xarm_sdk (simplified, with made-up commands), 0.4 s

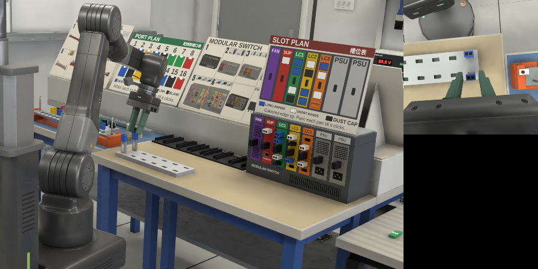R 517 111 86, -33 7 -94, 22 98 0, 30. Base. Camera -1108 -1046 574, 85 47 -24, 50 -86 7
arm.set_servo_cartesian([516.7, 111.4, 86.3, -180.0, -20.0, 167.4])
arm.set_gripper_position(235)
base.move(0.0, 0.0, 0.0)

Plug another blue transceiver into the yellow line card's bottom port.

arm.set_servo_cartesian([516.2, 112.1, 70.0, -180.0, -19.9, 167.4])
base.move(0.1, 0.0, 0.0)
